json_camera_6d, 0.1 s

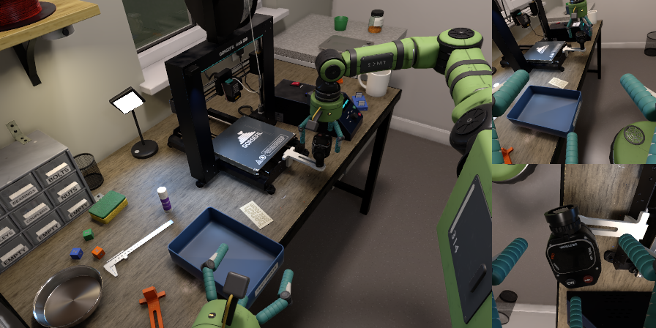R 219 -64 990, 7 76 65, -100 6 4, 102. L 10 163 524, 31 -44 84, 90 -13 -41, 102. Camera 1511, -7 -75 -65
{"right": {"position": [0.219, -0.064, 0.990], "rotation": [0.012, 0.652, -0.758, -0.997, 0.062, 0.037], "gripper": 0.102}, "left": {"position": [0.010, 0.163, 0.524], "rotation": [-0.292, -0.888, -0.355, 0.903, -0.134, -0.408], "gripper": 0.102}}

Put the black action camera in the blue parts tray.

{"right": {"position": [0.218, -0.071, 0.985], "rotation": [-0.503, 0.590, -0.631, -0.862, -0.285, 0.420], "gripper": 0.102}, "left": {"position": [0.010, 0.163, 0.524], "rotation": [-0.292, -0.888, -0.355, 0.903, -0.135, -0.408], "gripper": 0.102}}
